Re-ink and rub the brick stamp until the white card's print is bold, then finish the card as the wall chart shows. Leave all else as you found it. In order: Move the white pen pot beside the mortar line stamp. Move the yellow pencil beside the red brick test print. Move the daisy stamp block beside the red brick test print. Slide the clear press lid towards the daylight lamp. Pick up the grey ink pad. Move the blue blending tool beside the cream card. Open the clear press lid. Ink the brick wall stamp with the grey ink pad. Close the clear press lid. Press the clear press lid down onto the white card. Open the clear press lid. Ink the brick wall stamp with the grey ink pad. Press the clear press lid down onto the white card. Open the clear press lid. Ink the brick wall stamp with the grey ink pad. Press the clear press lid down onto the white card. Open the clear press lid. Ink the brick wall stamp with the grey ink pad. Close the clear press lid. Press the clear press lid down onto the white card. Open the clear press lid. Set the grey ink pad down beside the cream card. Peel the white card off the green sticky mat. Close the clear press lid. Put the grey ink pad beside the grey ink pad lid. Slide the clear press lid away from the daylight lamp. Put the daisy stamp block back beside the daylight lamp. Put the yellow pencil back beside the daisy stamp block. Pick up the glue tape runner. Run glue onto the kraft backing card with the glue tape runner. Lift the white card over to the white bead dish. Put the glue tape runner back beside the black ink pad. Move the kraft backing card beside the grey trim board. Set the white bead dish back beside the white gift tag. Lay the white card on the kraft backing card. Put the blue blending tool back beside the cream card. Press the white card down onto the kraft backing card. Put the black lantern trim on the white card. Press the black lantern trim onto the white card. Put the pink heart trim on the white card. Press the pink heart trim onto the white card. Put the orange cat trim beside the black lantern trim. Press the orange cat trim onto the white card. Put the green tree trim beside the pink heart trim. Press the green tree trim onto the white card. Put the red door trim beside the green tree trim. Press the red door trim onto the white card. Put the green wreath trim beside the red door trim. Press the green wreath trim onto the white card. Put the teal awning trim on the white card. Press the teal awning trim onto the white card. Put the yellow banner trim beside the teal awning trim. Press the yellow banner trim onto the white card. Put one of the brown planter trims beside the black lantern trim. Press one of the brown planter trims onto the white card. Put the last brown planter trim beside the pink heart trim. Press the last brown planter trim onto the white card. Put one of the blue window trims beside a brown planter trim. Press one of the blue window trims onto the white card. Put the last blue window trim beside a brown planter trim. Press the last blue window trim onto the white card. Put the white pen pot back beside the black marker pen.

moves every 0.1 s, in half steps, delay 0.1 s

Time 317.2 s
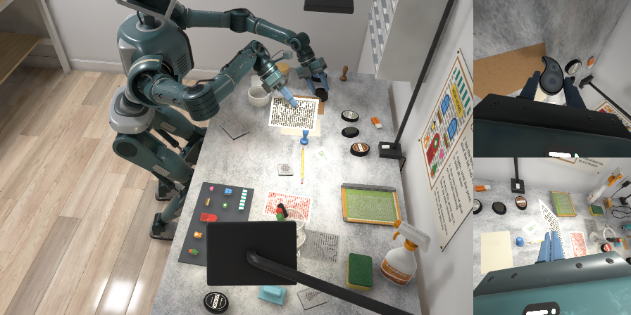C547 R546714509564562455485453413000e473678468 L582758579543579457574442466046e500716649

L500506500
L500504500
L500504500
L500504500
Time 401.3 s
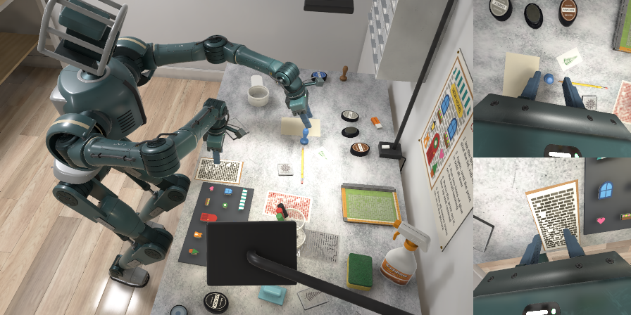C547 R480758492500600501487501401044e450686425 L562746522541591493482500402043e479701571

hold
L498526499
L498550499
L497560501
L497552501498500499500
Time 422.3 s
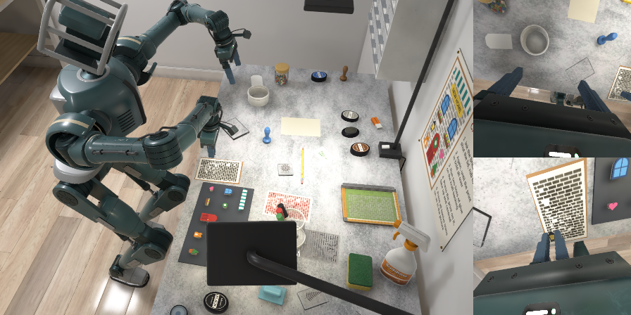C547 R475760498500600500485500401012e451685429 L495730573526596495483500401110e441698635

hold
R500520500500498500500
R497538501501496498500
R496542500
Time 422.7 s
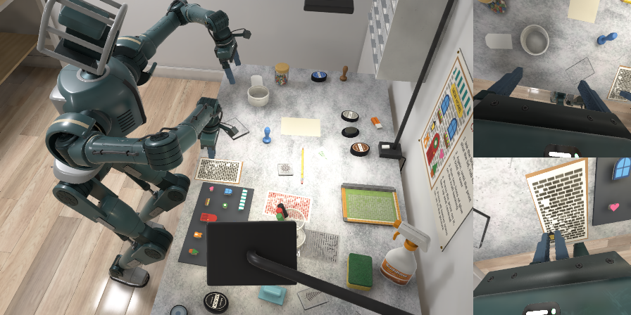C547 R474764498500600500487500401012e452687429 L495730573526596495483500401110e441698635

R497534501
R498530499500498500500
R500522500500498500510
R500512500500500500509
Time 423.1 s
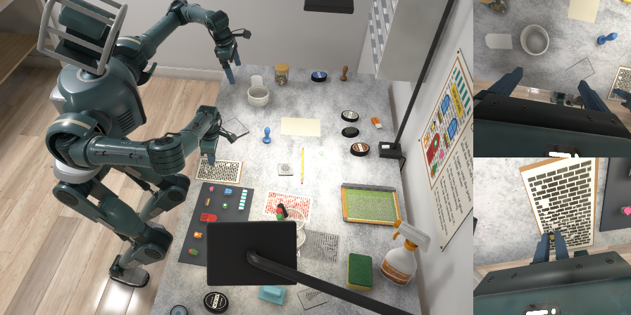C547 R474771498500600500488500401013e453690429 L495730573526596495483500401110e441698635

hold
hold
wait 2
R500494500
R500488500
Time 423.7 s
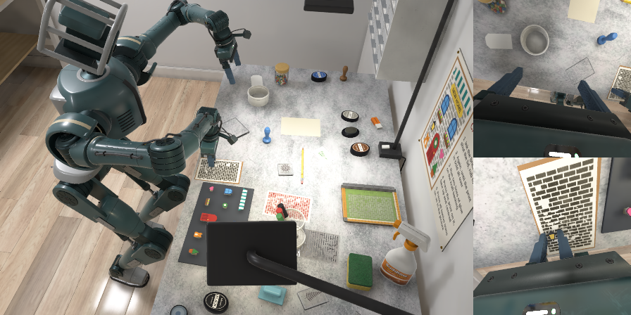C547 R474771498500600500487500401021e453691429 L495730573526596495483500401110e441698635

R500486500
R500488500
R500492500
hold
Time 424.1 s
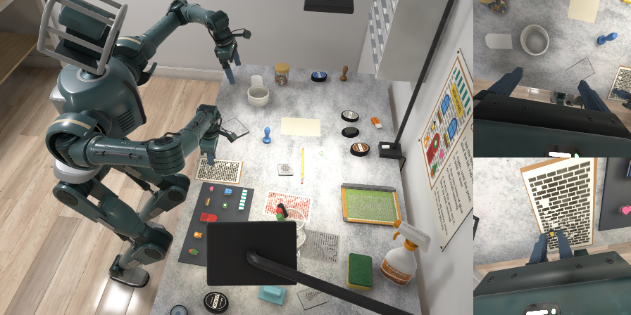C547 R474768498500600500488500401021e453689429 L495730573526596495483500401110e441698635

hold
R500500500500500500479
hold
hold
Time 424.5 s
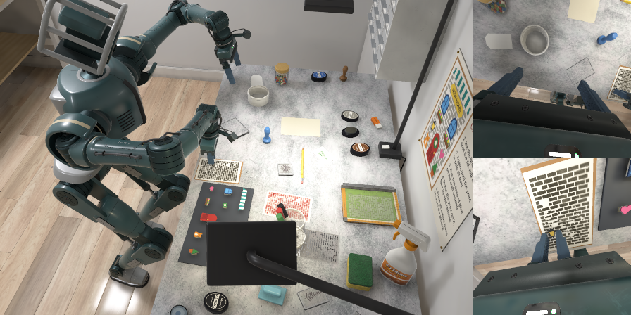C547 R474768498500600500488500401007e453689429 L495730573526596495483500401110e441698635

hold
R500502500
R500508500
R500514500e501498503
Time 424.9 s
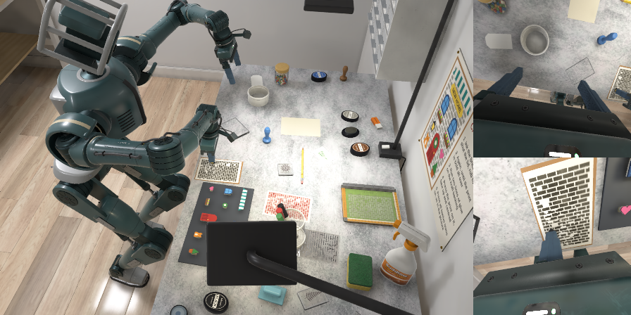C547 R474769498500600500488500401000e453690429 L495730573526596495483500401110e441698635

R500516500e503504504
R500514500e503506504
R500512500
hold
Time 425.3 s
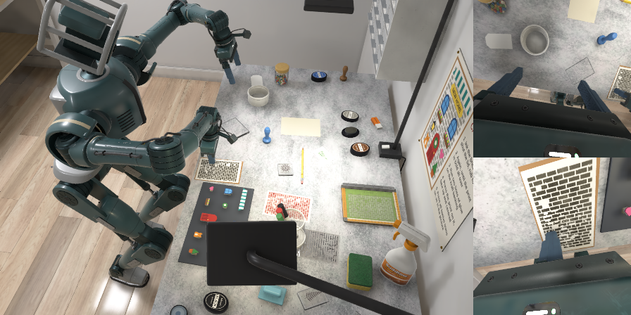C547 R474770498501600500487500401000e453690430 L495729573526596495483500401110e441698635

hold
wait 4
R500484500
R500456496500500500532
R501438473500502500500
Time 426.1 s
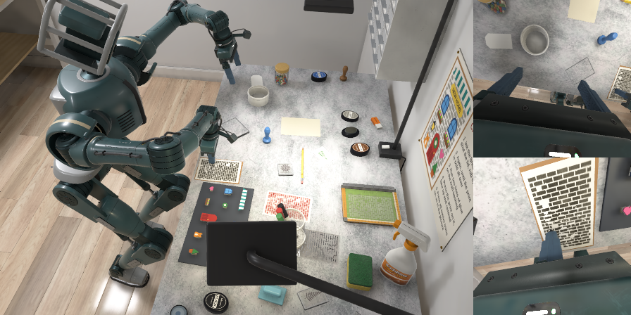C547 R474766497500600500487500401000e452688429 L496730573526597495483500401110e441698635

R500442445
R502460420502504501500e456476429
R501478403
R502488399500504500500
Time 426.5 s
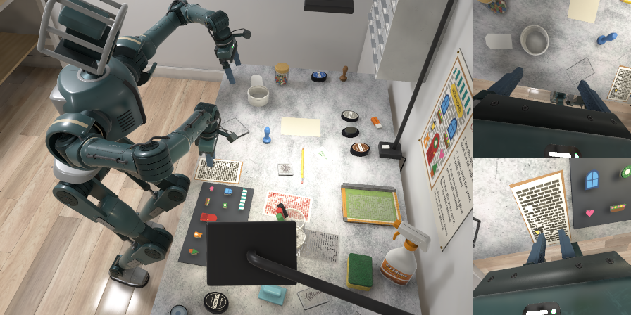C547 R475757482501600501485501401032e444684415 L495729573526596495483500401110e441698635

R502492406499506502500
R503494427
R502496449e471500469
R501498473e484494487
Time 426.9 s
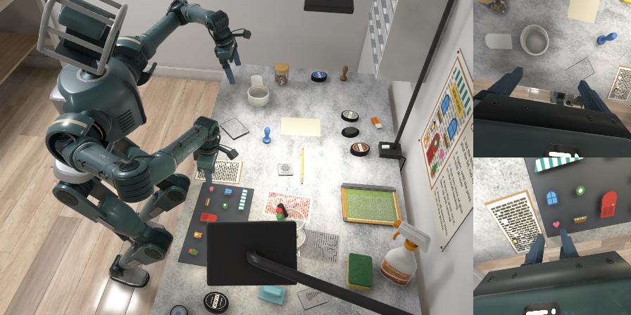C547 R475756466500600500483500402032e435685404 L495729573526596495483500401110e441698635

hold
hold
hold
hold
R499520502500502500497
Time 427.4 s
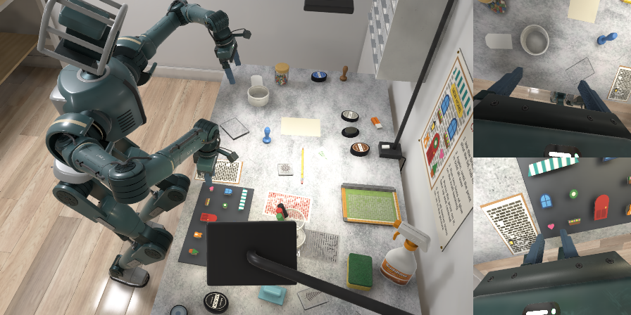C547 R475756465500600500483500402032e434684403 L495729573526596495483500401110e441698634

R496542503500502500497
R496548503498502499500
R499542502
R499536502
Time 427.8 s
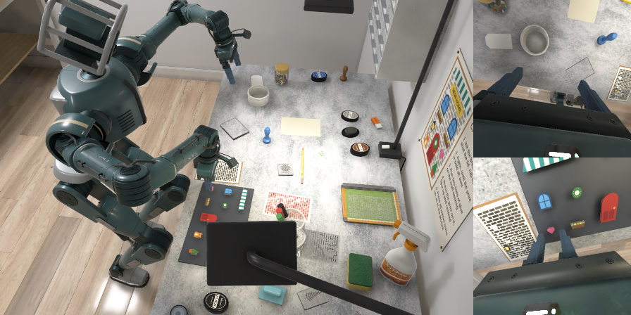C547 R475765465500600499481499402029e437688404 L495729573526596495483500401110e441698634

R500530500
R498518499
hold
R500500500
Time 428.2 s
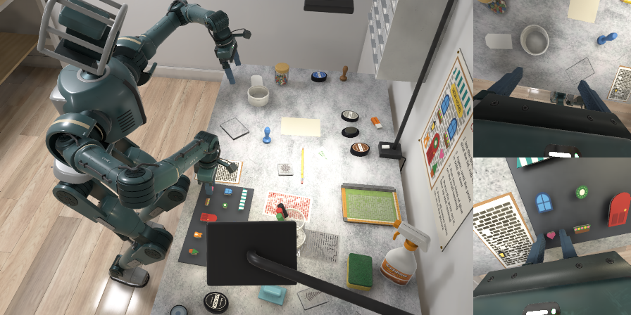C547 R475769465500600499481499402029e437690404 L495729573526596495483500401110e441698634

R500498500500500500482
hold
R500500500
hold
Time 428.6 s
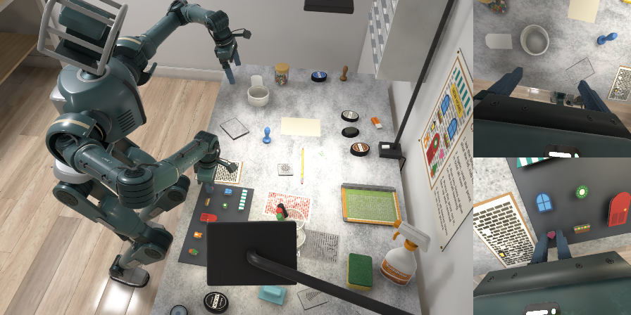C547 R475768465500600499481499402015e437690404 L495730573526596495483500401110e441698634

hold
hold
R500478500500500500495
R501454503e491474500
R499444520e499466511
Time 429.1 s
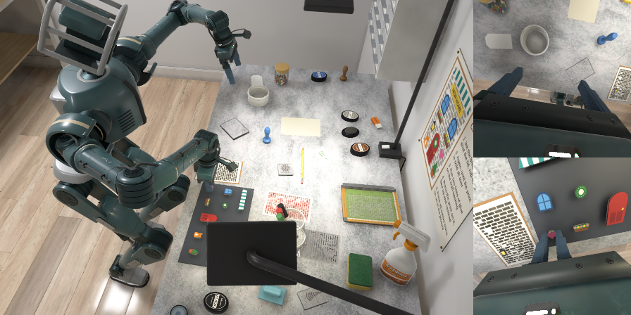C547 R475764465501600499481500402015e436688404 L496730573526596495483500401110e441698634

R495452540500496500500e512472524 L500500500
R493480560500494500500e528484537
R493504569500494500500e536496547
R493512560502494501500e533500545
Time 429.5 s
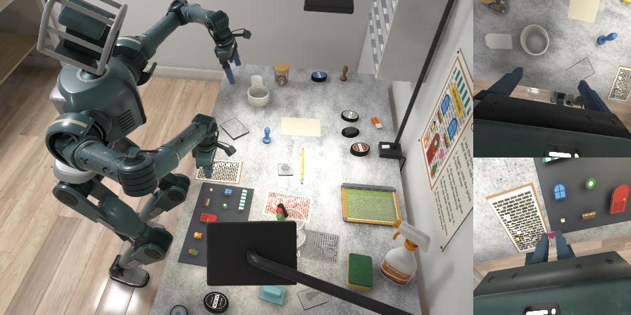C547 R473759476501600499484499401015e441684411 L495730573526596495483500401110e441698634

R494510545e523502530
R497506523
hold
hold
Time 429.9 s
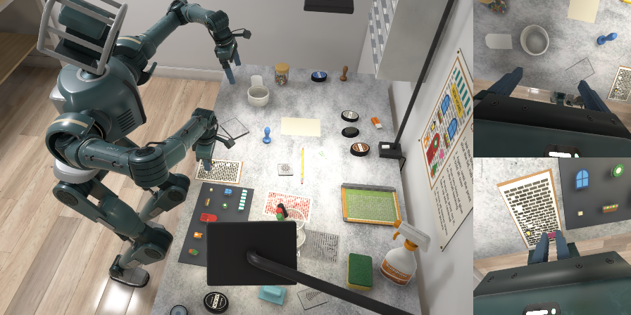C547 R472760482500600500486500401015e444684415 L496730573526596495483500401110e441698635

hold
hold
R500520500500498500500
R498538499
R498544499
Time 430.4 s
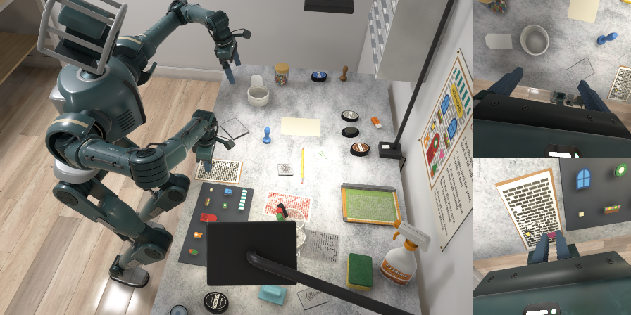C547 R472764482500600500487500401015e445687415 L495730573526596495483500401110e441698635

R500536500
R500530500
R500524500499500502510
R500512500500500500509
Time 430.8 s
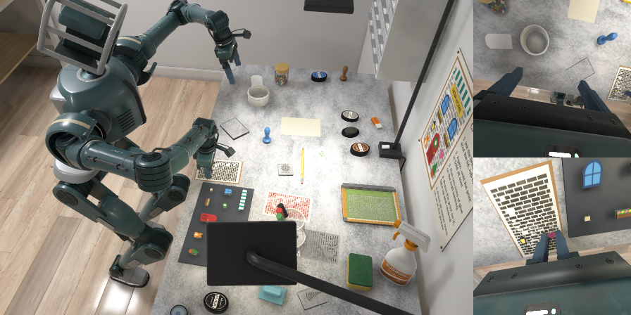C547 R472771482500600500487500401016e447690416 L495730573526596495483500401110e441698635

hold
R500500500500500500500
hold
hold
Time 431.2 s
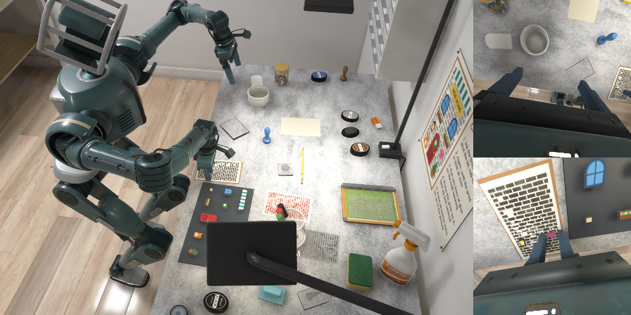C547 R472771482500600500487500401024e447691416 L496730573526596495483500401110e441698635

hold
R500494500
R500488500
R500484500
R500488500
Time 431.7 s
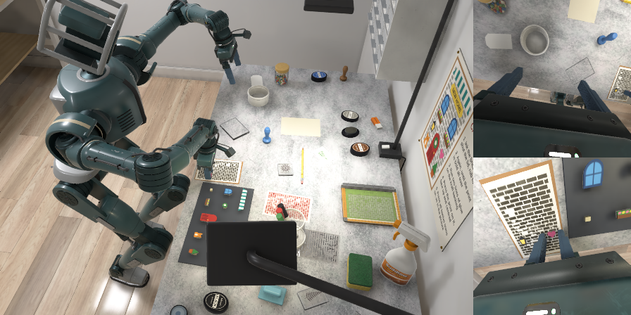C547 R472769482500600500487500401024e446690416 L495730573526596495483500401110e441698635

R500492500
hold
hold
R501500498500500500476
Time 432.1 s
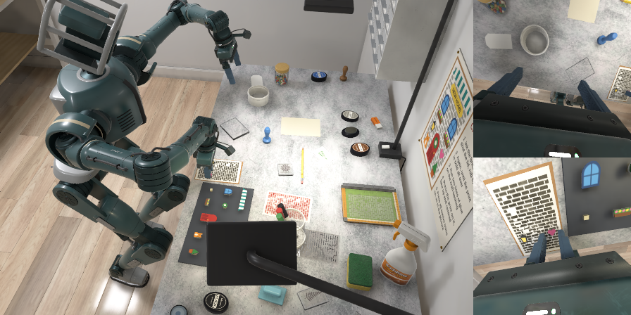C547 R472768482500600500487500401024e446689416 L495730573526596495483500401110e441698635

hold
hold
hold
hold
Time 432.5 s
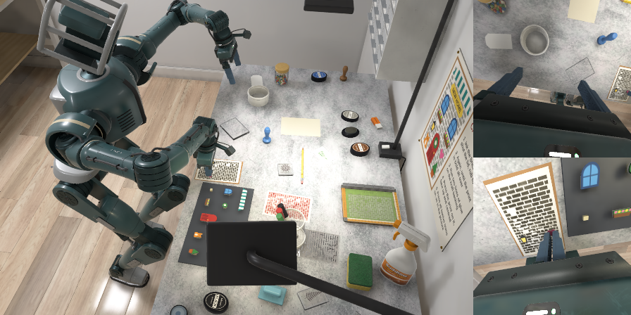C547 R472768482500600500487500401000e446689415 L495730573526596495483500401110e441698635

hold
R500502500
R500508500
R500514500
R500516500e503500506
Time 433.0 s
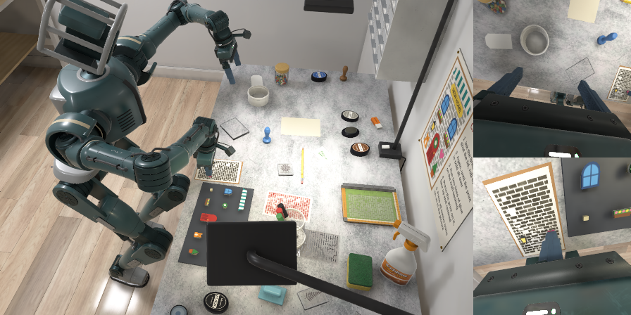C547 R472769482500600500487500401000e446690415 L495730573526596495483500401110e441698635

R499516502
hold
hold
hold
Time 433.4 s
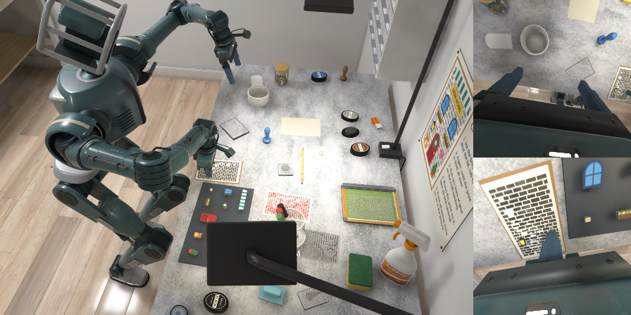C547 R472770482500600500487500401000e446689416 L495730573526596495483500401110e441698635

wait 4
R500484500
R499458497500500500534
R499440477
R494444452
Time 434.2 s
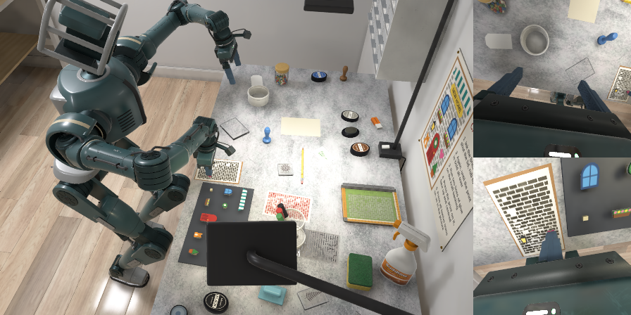C547 R472765482500600500487500401006e444686414 L496730573526596495483500401110e441698635

R492464426502502501500
R491482407e438496433
R490494400499502502500
R491494398
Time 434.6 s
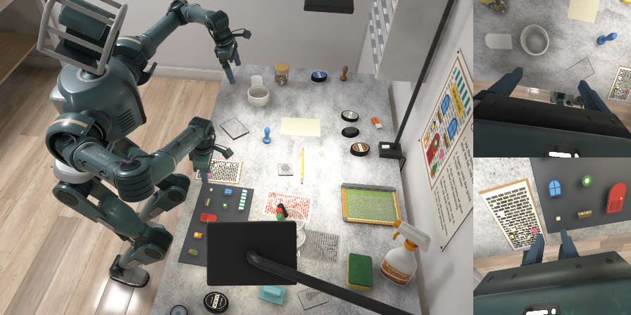C547 R471758465500600500486500401034e431685400 L496729573526596495483500401110e441698635

R491494398500502500500
R489494397500504500500e423514445
R490496400e428512457
R491494398e431516463
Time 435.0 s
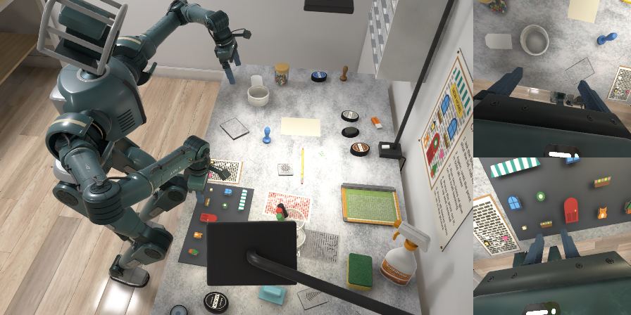C547 R469757443500600500484500401034e416689388 L495730573526596495483500401110e441698635

R492494405499502502500e437518469
R493496415
R493498435498502499500
R495498454498502499500
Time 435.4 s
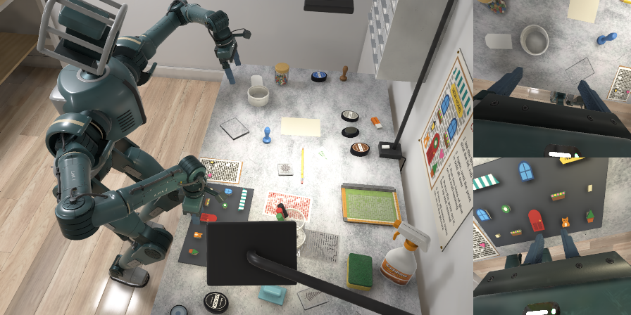C547 R468756424500600500483500402034e404693382 L495730573526596495483500401110e441698634

R499498477
hold
hold
hold
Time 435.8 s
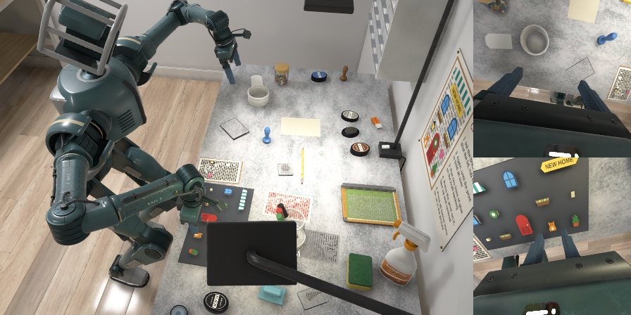C547 R467755419500600500482500402034e402693382 L495730573526596495483500401110e441698634

hold
R498522499500500500497
R498544499500500500497
R498550499
R498542499500502500500
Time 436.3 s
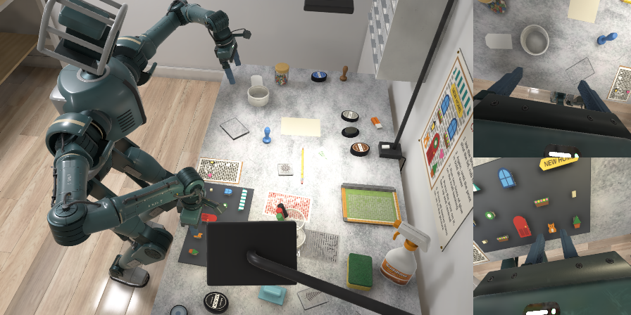C547 R467761419500600500482500402031e403696382 L495730573526596495483500401110e441698634

R500536500
R500530500
R500518500e504496502
Re502494501 Le497494501
